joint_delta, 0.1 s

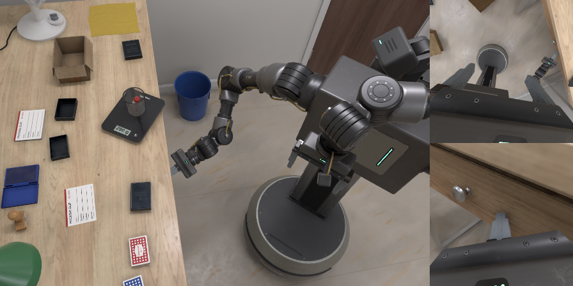R joints -28 46 -16 106 44 -15 11, 422 -537 39, 93 -34 -18, -21 -85 49, 0. L joints 160 -10 -117 87 -42 69 -158, 379 -69 524, 0 0 -100, 0 -100 0, 110. Torso joints 694. Camera 861 -81 1276, -47 -26 -84, -56 83 5

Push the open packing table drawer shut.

R524510505468479499524500 L499496497494501503498500
